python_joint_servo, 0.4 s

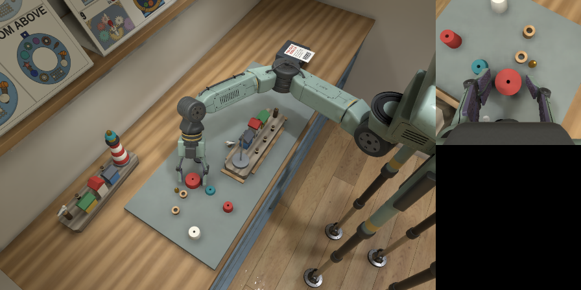R joints 19 87 -84 88 110 -77 -52, 678 345 40, -24 42 -87, 87 50 0, 69. Torso joints 614. Base. Camera 320 730 977, 32 -48 -82, -84 -54 -1
arm.servo_j([0.324, 1.527, -1.469, 1.538, 1.919, -1.350, -0.910])
arm.gripper.move(0.069)
torso.move(0.614)
base.move(0.000, 0.000, 0.000)

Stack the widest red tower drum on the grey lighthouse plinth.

arm.servo_j([0.324, 1.528, -1.468, 1.538, 1.920, -1.351, -0.909])
arm.gripper.move(0.041)
